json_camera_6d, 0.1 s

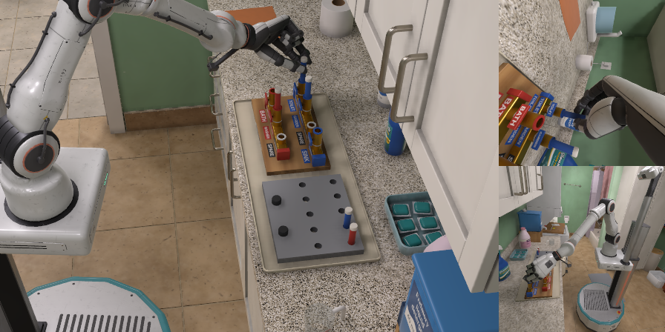R 143 -278 1960, 80 53 28, 21 -69 70, 8, tips 21 52 176, 34 82 178, 9 81 178, -15 61 79, -31 60 72. Camera 1352, 0 -71 -71
{"arm": {"position": [0.143, -0.278, 1.960], "rotation": [-0.567, 0.494, 0.659, 0.212, -0.686, 0.696], "gripper": 0.008, "thumb": [0.021, 0.052, 0.176], "index": [0.034, 0.082, 0.178], "middle": [0.009, 0.081, 0.178], "ring": [-0.015, 0.061, 0.079], "little": [-0.031, 0.060, 0.072]}}

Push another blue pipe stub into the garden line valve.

{"arm": {"position": [0.143, -0.277, 1.959], "rotation": [-0.567, 0.494, 0.659, 0.212, -0.686, 0.696], "gripper": 0.000, "thumb": [0.025, 0.081, 0.165], "index": [0.031, 0.066, 0.172], "middle": [0.008, 0.068, 0.172], "ring": [-0.015, 0.062, 0.079], "little": [-0.031, 0.059, 0.072]}}
